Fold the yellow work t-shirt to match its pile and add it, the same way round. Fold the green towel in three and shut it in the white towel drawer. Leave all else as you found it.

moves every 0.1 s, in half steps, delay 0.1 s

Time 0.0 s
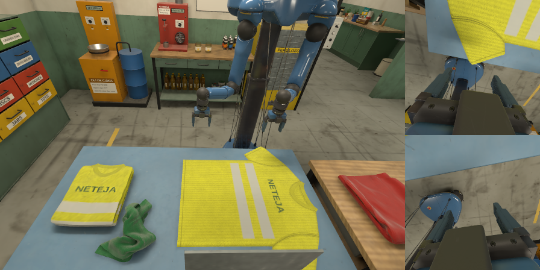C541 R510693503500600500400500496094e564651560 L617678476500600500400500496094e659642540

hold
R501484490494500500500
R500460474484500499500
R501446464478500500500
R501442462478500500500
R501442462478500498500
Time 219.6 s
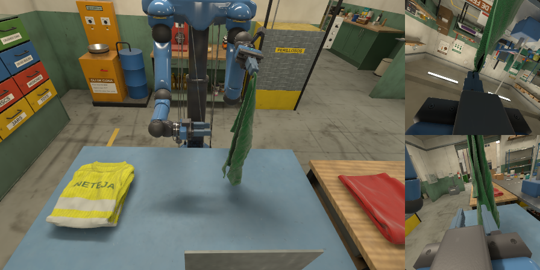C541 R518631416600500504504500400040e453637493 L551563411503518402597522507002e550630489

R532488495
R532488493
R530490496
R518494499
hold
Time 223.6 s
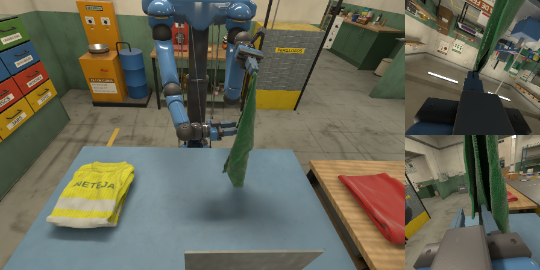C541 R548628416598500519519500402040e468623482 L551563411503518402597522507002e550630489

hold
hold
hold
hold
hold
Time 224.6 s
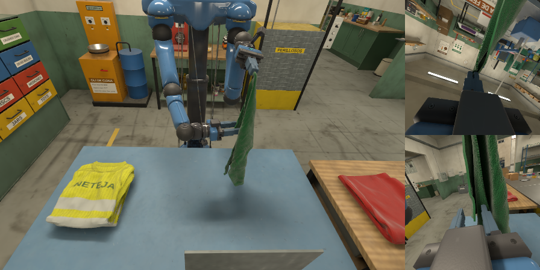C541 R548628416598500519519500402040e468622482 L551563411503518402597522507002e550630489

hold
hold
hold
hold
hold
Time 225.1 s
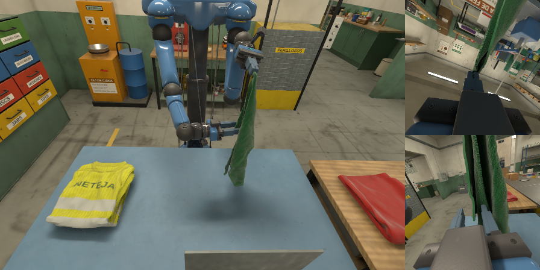C541 R548628416598500519519500402040e468622482 L551563411503518402597522507002e550630489

hold
hold
hold
hold
hold
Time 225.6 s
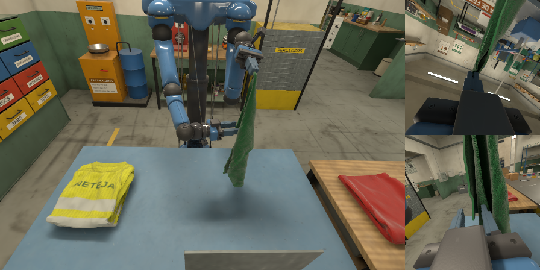C541 R548628416598500519519500402040e468622482 L551563411503518402597522507002e550630489

hold
hold
hold
hold
hold
hold
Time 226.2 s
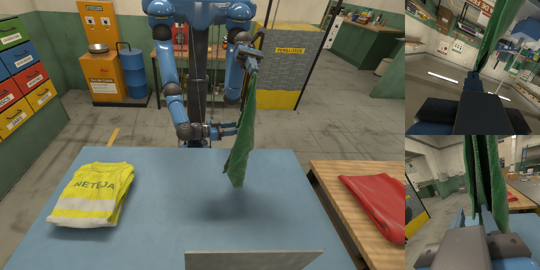C541 R548628416598500519519500402040e468622482 L551563411503518402597522507002e550630489

hold
hold
hold
hold
R504502504500500500484
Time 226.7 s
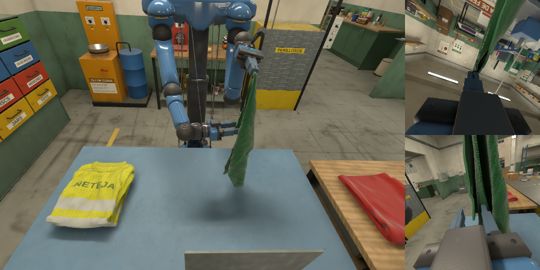C541 R548628416598500519519500402040e468622482 L551563411503518402597522507002e550630489

R510504505
R510504505
R508502503
R506502503500498500500
R504500502
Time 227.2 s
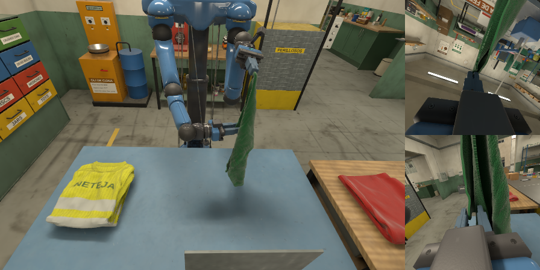C541 R550629417598500519519500402024e469623482 L551563411503518402597522507002e550630489

hold
hold
R500500500500500500488
hold
hold
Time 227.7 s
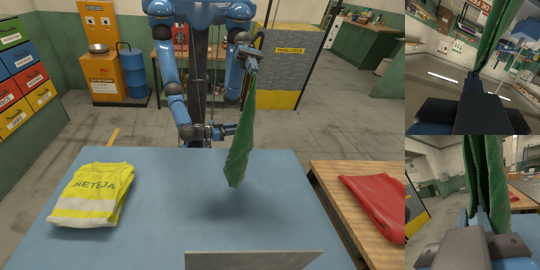C541 R551629417598500520520500402021e470622482 L551563411503518402597522507002e550630489

hold
hold
hold
hold
R500498500
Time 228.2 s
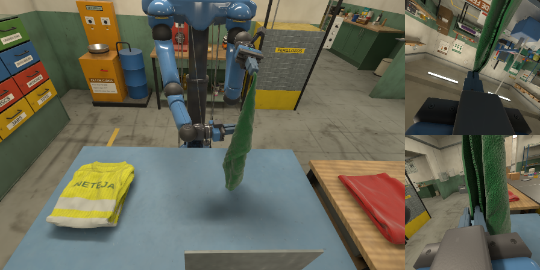C541 R551629417598500520520500402012e470622481 L551563411503518402597522507002e550630489

R502498500500500500494
R502498500500500500494
R500500502500500500494
hold
hold
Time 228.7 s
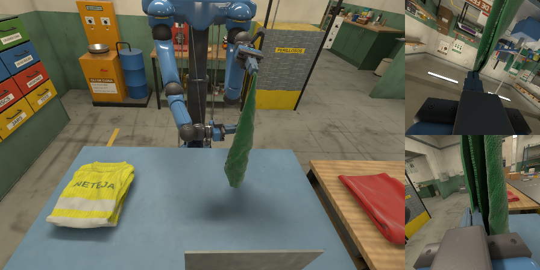C541 R551629417598500520520500402004e470621481 L551563411503518402597522507002e550630489

hold
hold
hold
hold
hold
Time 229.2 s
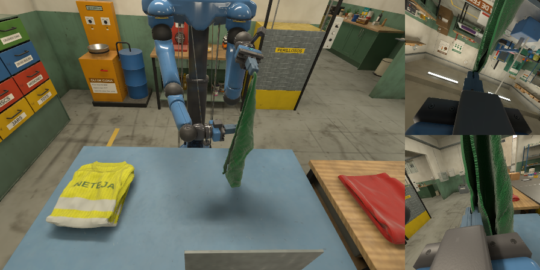C541 R551629417598500520520500402004e470621481 L551563411503518402597522507002e550630489

hold
hold
hold
hold
hold
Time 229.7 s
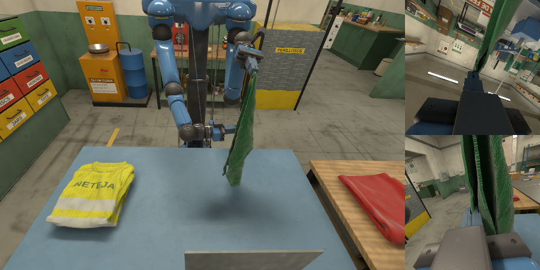C541 R551629417598500520520500402004e470621481 L551563411503518402597522507002e550630489

hold
hold
hold
hold
hold
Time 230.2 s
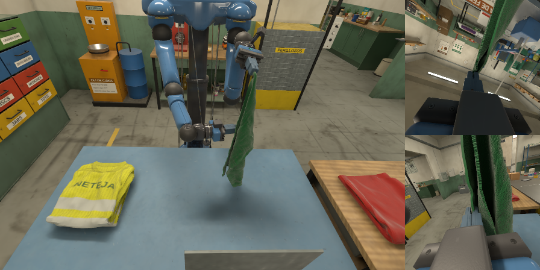C541 R551629417598500520520500402004e470621481 L551563411503518402597522507002e550630489

hold
hold
hold
hold
hold
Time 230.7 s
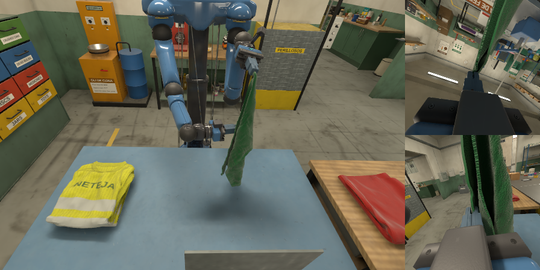C541 R551629417598500520520500402004e470621481 L551563411503518402597522507002e550630489

hold
hold
hold
hold
hold
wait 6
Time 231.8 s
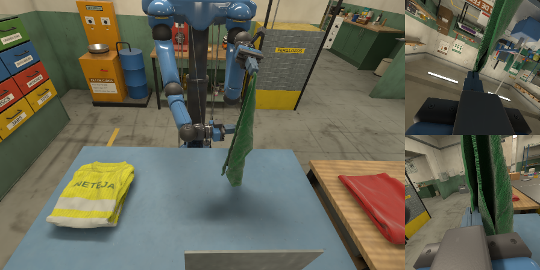C541 R551629417598500520520500402004e470621481 L551563411503518402597522507002e550630489

hold
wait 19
R484496495497504506500 L500500498502500506500
R465496489491508513500 L500500494505500514500
R459496487489510513500 L499502492507498515500
R461494489489510513500 L499502492507498513500
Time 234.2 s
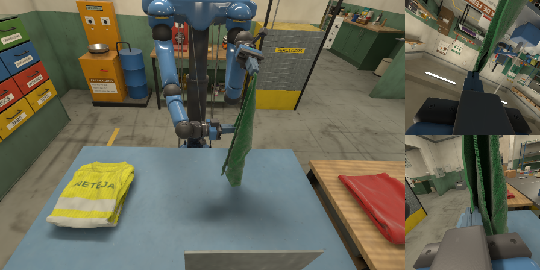C541 R546628415599507516516497401004e468624483 L551563410502520402595529508002e551629488

R461494489489508513500 L499502492507500513500
R463494491491508513500 L501504494507500515500
R465494489491510515500 L501504494507498517500
R465494489489510515500 L501504492507498515500
R465490489489508513500 L499504492507498515500
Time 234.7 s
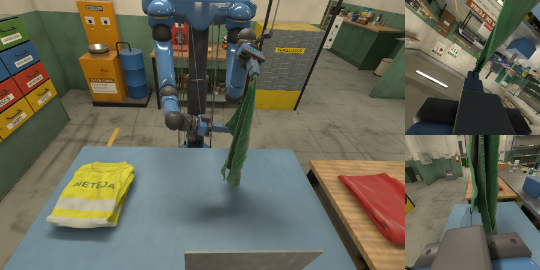C541 R536627412598521506508489401004e462629486 L551564407500528404590542512002e552626485

R465492489491508513500 L500504494507500515500
R465492489491508513500 L500504494507500515500
R467492489489508513500 L501504492505498516500
R469490489489508515500 L501506492507498515500
R469490491489510515500 L500506494507498515500
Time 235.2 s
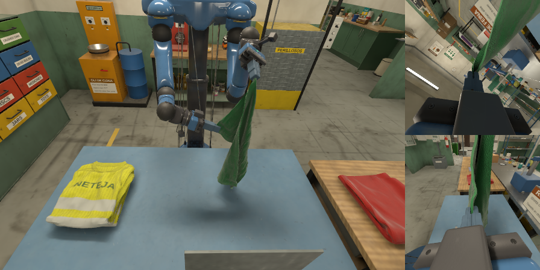C541 R526625408594533495502480402004e459630486 L551566405497534406583553516002e553623483

R469488489489510513500 L500506494507498515500
R467488489491508513500 L501506492507500515500
R467486489491508513500 L501506492505500516500
R471488488489510513500 L500508494505498516500
R471488490489510515500 L499510492507498517500
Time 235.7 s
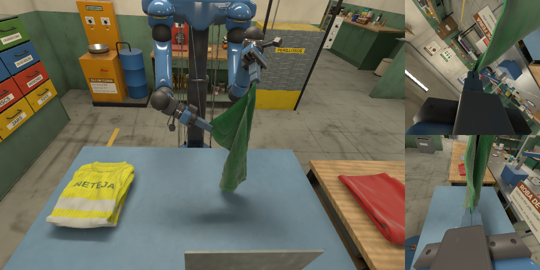C541 R517622405588544483497470405004e456631486 L551568403492539408574564521002e556621482

R471486490489508515500 L501510492507500515500
R473484488489508513500 L501510494507500515500
R473486488491510513500 L500510494507498515500
R473486488491510515500 L499508492507498515500
R473484490489508515500 L499508492507500515500
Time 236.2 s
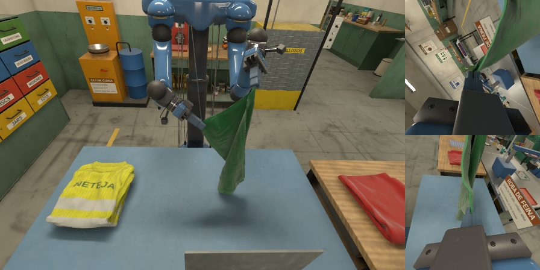C541 R509618402579553471493461408004e455630486 L551571400487544411563573527002e558620481

R475484490489508513500 L501510494507500515500
R475486490489510513500 L501510494505498516500
R477484490491510513500 L499510492505498516500
R477482490491508515500 L499510492507498515500
R475482490489508515500 L501510494507498515500
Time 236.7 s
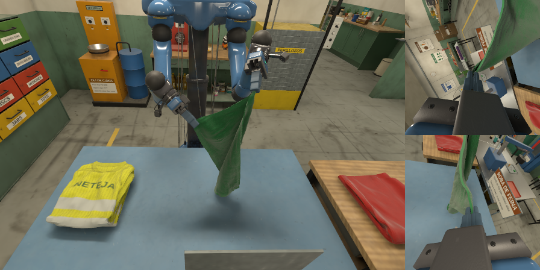C541 R502614399569560459491451413004e455629485 L551574398481548414552579532002e560620481

R477482488489510513500 L501512494507500515500
R479482488489510513500 L499512492507500515500
R479480490489508515500 L499512492507498515500
R479482492491508515500 L501512494507498515500
R481482490491510513500 L501512494507498515500
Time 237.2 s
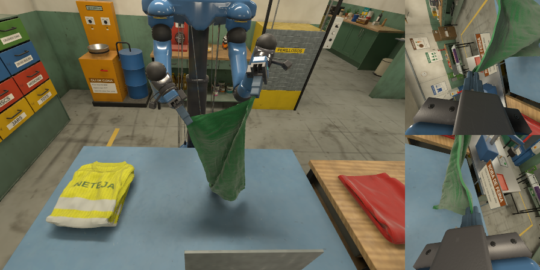C541 R496609395556564448492441420004e456628483 L551578396474550418539583539002e563619481

R483480489489510513500 L499512492505500516500
R485480489489508515500 L499512492505500516500
R487480489489508515500 L501514494507498517500
R489480491489510513500 L501514494507498517500
R489480491489510513500 L501514492507498515500
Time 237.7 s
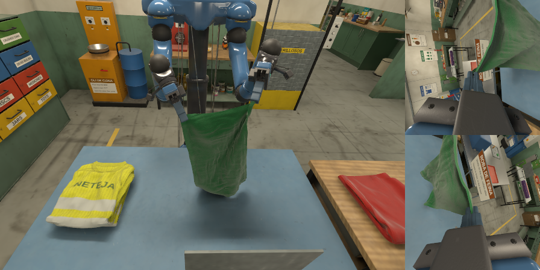C541 R491604392543565437493433426004e458626482 L551582393467551421526586545002e565620481

R489480489489510513500 L499514492507500515500
R489480489491508513500 L500514494507500515500
R489478491491508515500 L500514494507498515500
R489478491489510515500 L499514492507498515500
R491478491489510513500 L501516492507498515500
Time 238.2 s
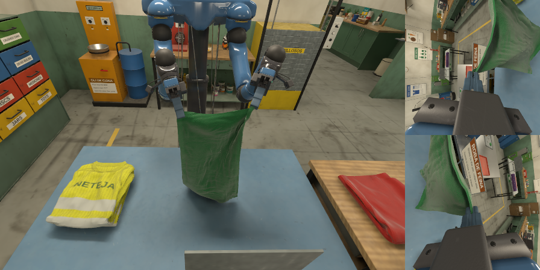C541 R488598389529563428497425434004e461624481 L551586391460551424512585551002e567621482

R491478491489508513500 L501514494507498515500
R491476491489508515500 L501514494507498515500
R493476489489510515500 L499516492507500515500
R495478490491510513500 L500516494505500514500
R498486494495506506500 L502508496503498510500
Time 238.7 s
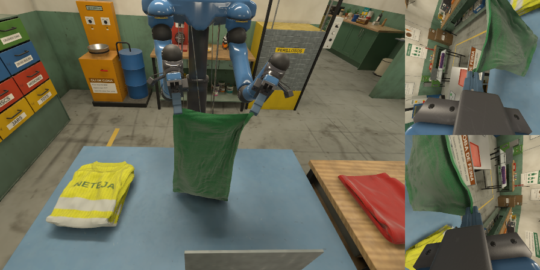C541 R486592386514558420502419442004e466622481 L551591388454550427500582557002e569621483

hold
L500498502500500500500
L498498502
hold
hold
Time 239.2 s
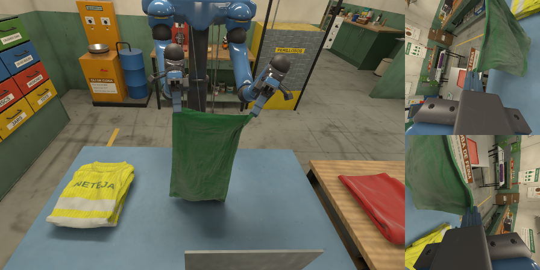C541 R486591385512557419502418443004e467621480 L551591388453550427497582557002e570622483

hold
hold
hold
hold
hold
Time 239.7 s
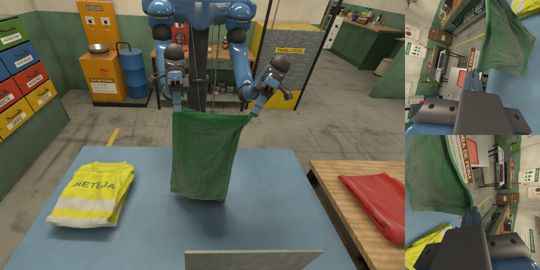C541 R486591385512557419502418443004e467621480 L551592388453550427497582557002e569622483

hold
hold
hold
hold
hold
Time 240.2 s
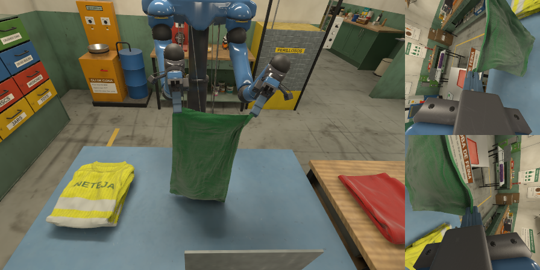C541 R486591385512557419502418443004e467621480 L551591388453550427497582557002e569622483

hold
hold
hold
hold
hold
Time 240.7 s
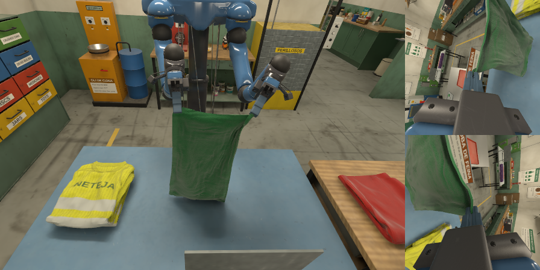C541 R486591385512557419502418443004e467621480 L551591388453550427497582557002e569622483

hold
hold
hold
hold
hold
